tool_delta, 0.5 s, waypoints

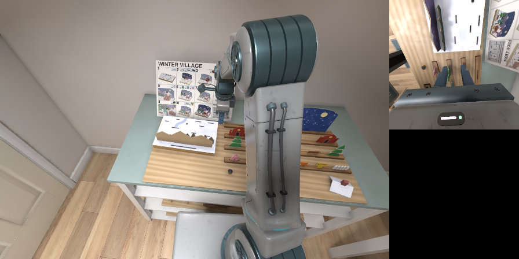R 114 558 533, 3 100 0, 14 0 99, 31. Base. Camera 1543, 0 77 64, 100 0 0

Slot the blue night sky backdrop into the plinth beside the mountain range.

R312558496500501497500 B500500500
